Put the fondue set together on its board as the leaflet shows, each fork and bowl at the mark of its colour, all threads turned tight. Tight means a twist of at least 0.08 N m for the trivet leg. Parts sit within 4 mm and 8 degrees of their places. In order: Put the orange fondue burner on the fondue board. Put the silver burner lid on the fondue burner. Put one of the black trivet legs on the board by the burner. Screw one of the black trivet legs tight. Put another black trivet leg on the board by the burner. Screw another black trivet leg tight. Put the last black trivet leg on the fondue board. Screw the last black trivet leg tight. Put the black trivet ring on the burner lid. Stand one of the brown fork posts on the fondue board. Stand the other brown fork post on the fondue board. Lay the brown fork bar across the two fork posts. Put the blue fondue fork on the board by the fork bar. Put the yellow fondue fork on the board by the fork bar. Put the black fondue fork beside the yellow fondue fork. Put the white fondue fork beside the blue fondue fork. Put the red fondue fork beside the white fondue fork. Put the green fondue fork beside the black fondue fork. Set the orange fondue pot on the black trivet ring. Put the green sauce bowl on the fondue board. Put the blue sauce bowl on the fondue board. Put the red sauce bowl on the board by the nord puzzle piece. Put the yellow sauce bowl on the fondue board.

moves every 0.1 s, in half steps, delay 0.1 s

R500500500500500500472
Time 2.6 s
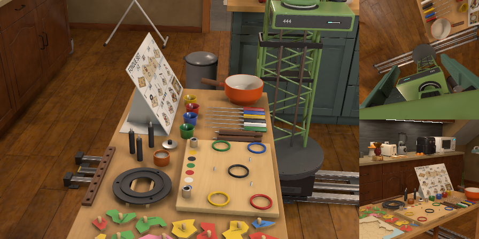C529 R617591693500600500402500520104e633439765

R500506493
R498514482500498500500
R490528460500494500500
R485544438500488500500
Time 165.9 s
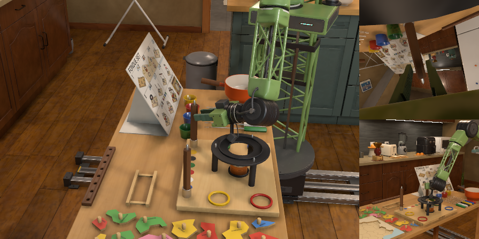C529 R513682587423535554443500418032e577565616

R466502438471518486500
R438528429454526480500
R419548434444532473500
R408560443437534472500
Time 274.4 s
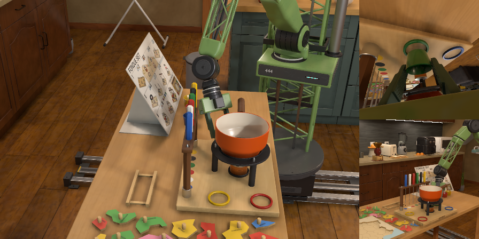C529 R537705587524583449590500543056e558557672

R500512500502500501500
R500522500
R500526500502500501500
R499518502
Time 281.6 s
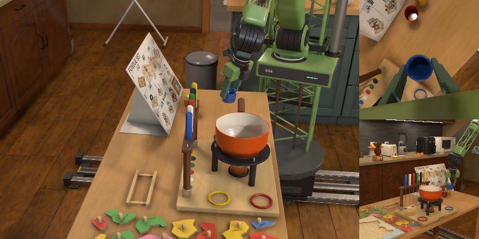C529 R545681625478595520568501573056e590535683

R583456420501488498500
R564484413500490500500
R542512413500492500500
R522546414500492500500
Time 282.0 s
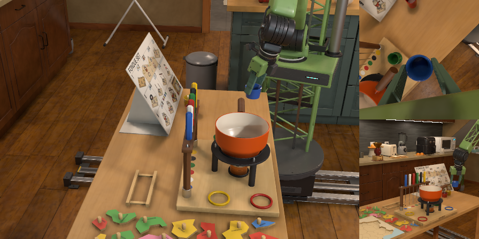C529 R563671608477595519562500578056e602534680

R509572420498492499500
R499596435498494499500
R495608452
R496600469499498502500
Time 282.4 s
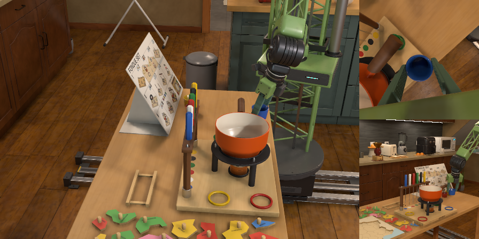C529 R566685592476596518558499581056e602547663

R497582486
R498554496
R498534499
R499514502
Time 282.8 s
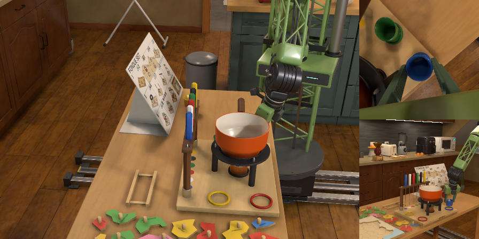C529 R566703587475595517557500582056e600558652

hold
hold
hold
hold
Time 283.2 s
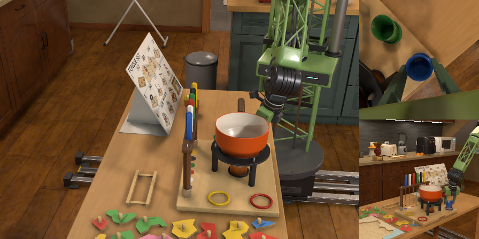C529 R565705587475595517557500582056e600559651

R501512498
R503522499
R500526500
R500518500
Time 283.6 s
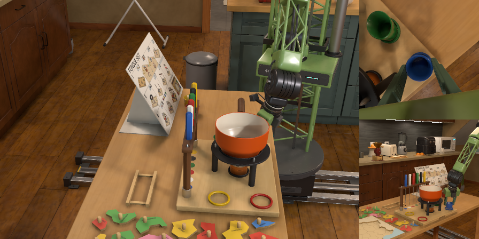C529 R566709587475595517557500582056e599561650

R500510500
hold
hold
hold
R500500500500500500511
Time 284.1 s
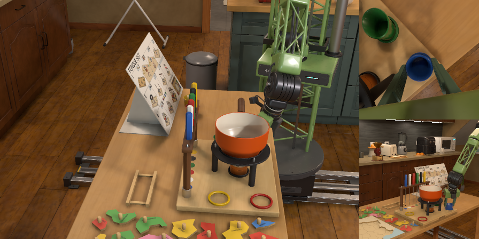C529 R566710587475595517557500582056e599562649

hold
hold
hold
R501494498
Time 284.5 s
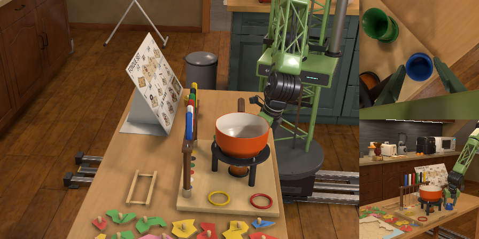C529 R566710587475595517557500582068e599562649

R505484496
R509470494
R510458492
R510462507
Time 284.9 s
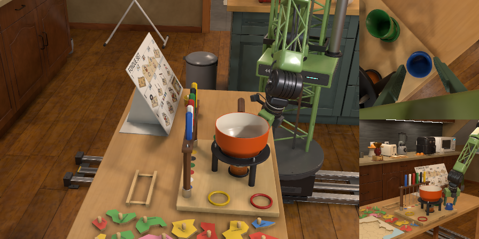C529 R567707586475595517557500582068e600560650

R510478533
R504490564500500500507
R496492595
R479492613
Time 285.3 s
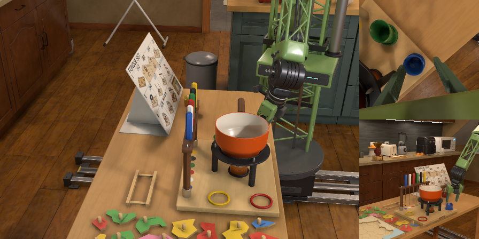C529 R569701591475595517557500582068e602554656

R462488618
R442488612501500498500
R424488603
R406490590
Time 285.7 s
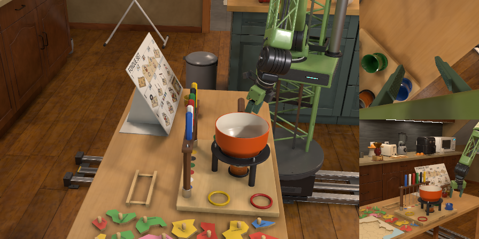C529 R561699618476596516557500582075e596543669

R397492581
R392500575
R390506572
R394514572500498500500
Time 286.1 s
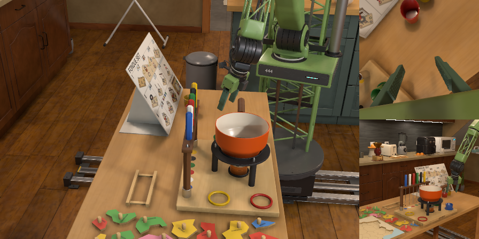C529 R539698637476596517557500582075e582539680

R401522572
R416528564
R434532555
R458530539
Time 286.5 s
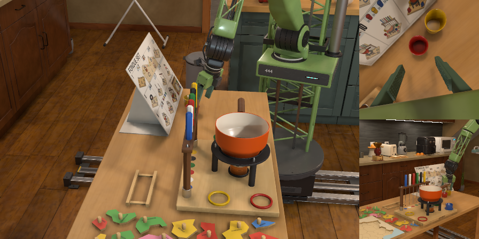C529 R517702652477596516557500582075e566541687

R480526520
R493518507
hold
hold
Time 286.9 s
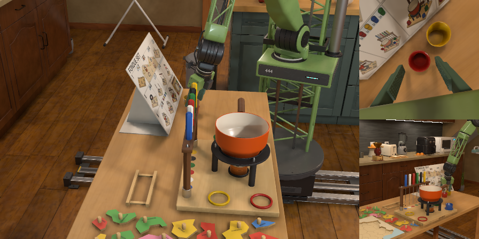C529 R511708658476596517556500583075e559544688

hold
hold
hold
R497510501
R496520502
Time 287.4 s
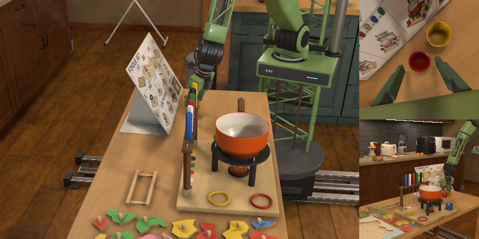C529 R511708658476596517557500582075e559544688

R492526505
R492526505
R494524506
R496518502
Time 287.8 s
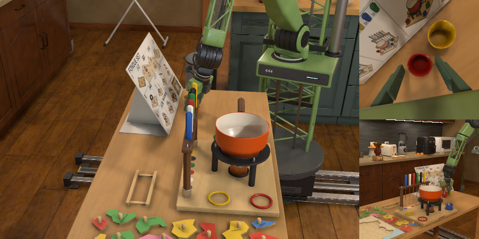C529 R510713658476596517557500582075e556548685

R499508502
hold
hold
R500500500500500500460
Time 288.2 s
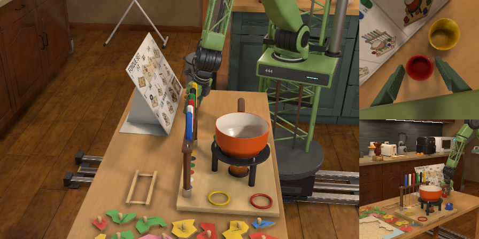C529 R510716659476596517556500583075e555549684

R500500500500500500460
R500500500500500500460
R500500500500500500460
R500500500500500500490
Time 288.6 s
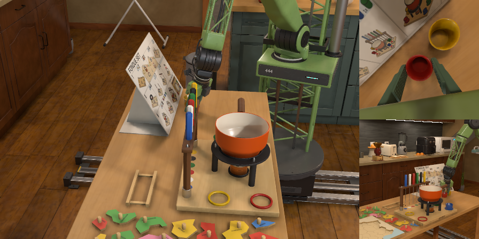C529 R510716659476596517556500583057e555549684

R500500500500500500490
R500500500500500500490
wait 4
R500488500
R499476497
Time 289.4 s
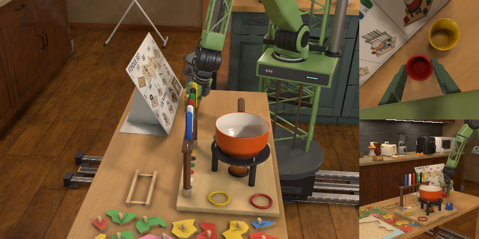C529 R510716659476596517556500583056e555549684

R501468487
R503466469
R509454442
R515444417
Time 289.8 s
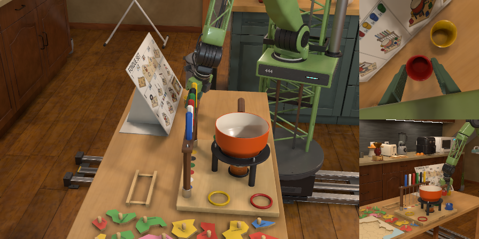C529 R510709656476596517556500583056e558546686

R523436398
R528432390
R534430389
R537430388
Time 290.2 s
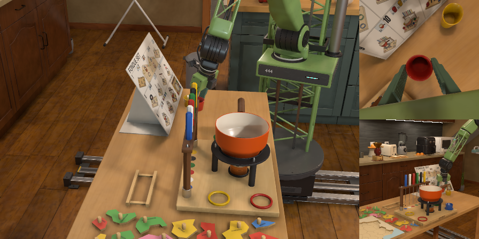C529 R514696635476596517557500582056e568543682

R542430391499500502500
R546430392
R549430394
R554432394
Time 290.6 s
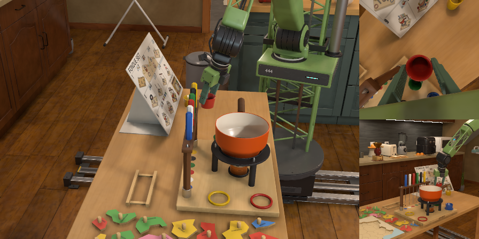C529 R524680610476596517557500582056e579543677

R559434398500500500500
R562436397
R564438396
R566442395
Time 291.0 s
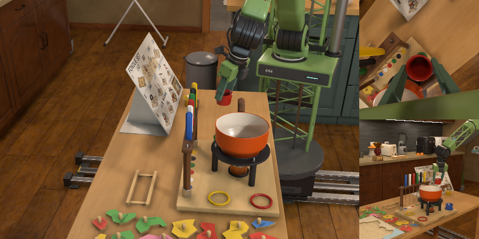C529 R536665588476595517557500582056e588546669

R565450392
R563458388
R559472383
R549488379
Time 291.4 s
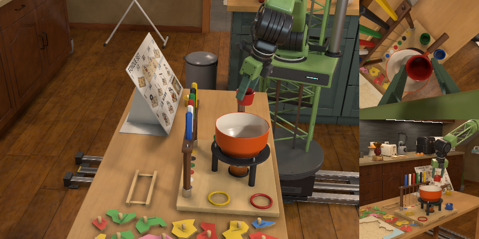C529 R551653564476596517557500582056e596554657

R538512382
R527530389
R514552402
R504570412
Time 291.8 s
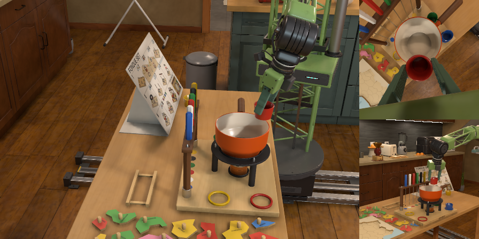C529 R560654538476596517557500582056e600574639

R499584421
R495600430
R492614442
R492624457
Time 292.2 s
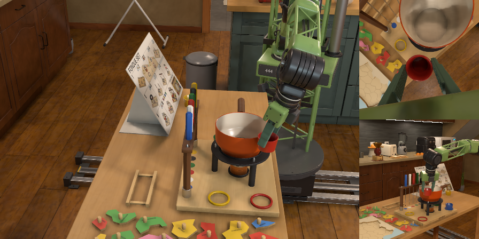C529 R561671521476596517557500582056e599601623

R495622471
R496604483
R498580492
R498554499
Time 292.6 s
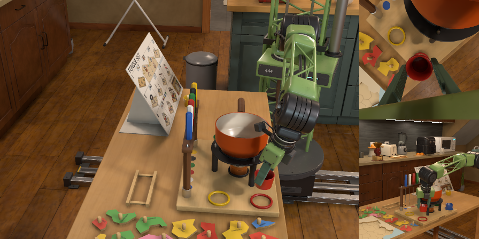C529 R559697514476595517557500582056e598620615

R500530500
R500510500
R500504500500502500500
hold
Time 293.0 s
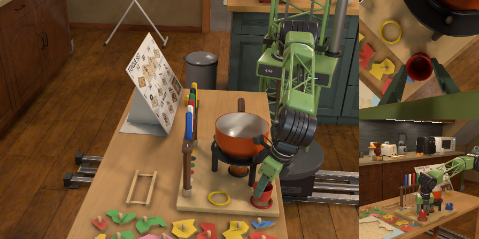C529 R559705513476596517557500582056e597624614

hold
hold
R500510500
R500522500
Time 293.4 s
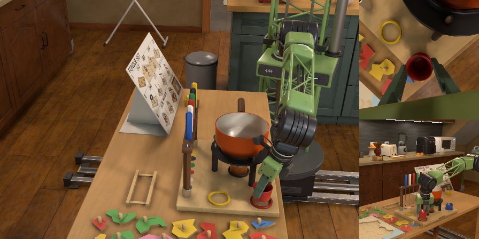C529 R559705513476595517557500582056e597624614

R500526500
R502520501
R502510501
hold
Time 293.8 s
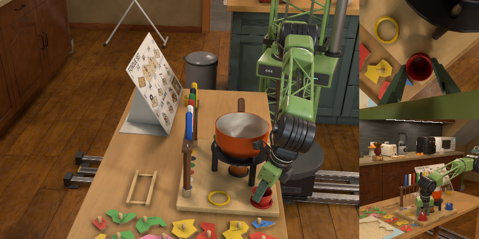C529 R559710513476595517557500582056e597626613

hold
R500502500500500500511
hold
hold
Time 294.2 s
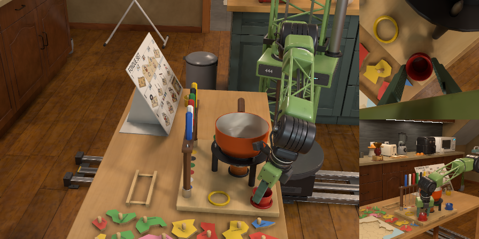C529 R559710514476595517557500582062e597626613

hold
R501492498
R504480498
R509460494
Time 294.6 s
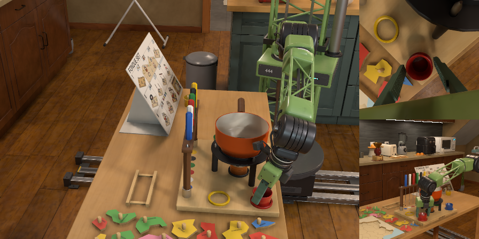C529 R560709513476595517557500582067e597626613

R515434491
R520410499500500500507
R521388516502502501500
R513384539502504504500
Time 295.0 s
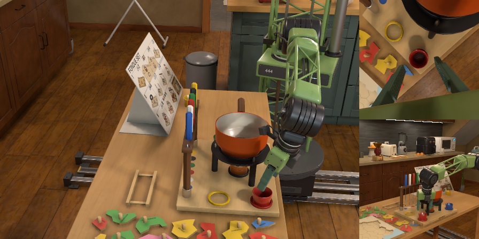C529 R563693513476595517557500582074e600622614

R504402560504506505500
R498416577506506506500
R488432592507508507500
R482442605509510508500
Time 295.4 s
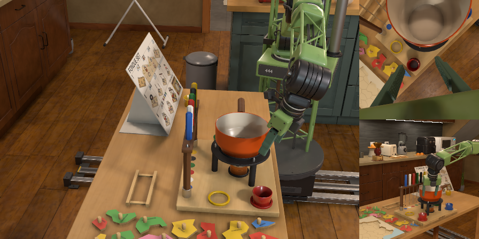C529 R564673527472594521561500579074e602598624

R475452617511512509500
R469464625511514509500
R463474631511514509500
R460486632510512511500
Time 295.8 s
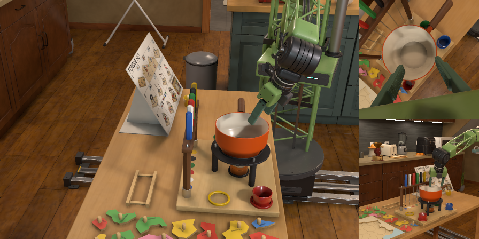C529 R558663553468590530568500573074e602573639

R459498630510510511500
R456504631511510509500
R454512627509510508500
R455520625507510507500
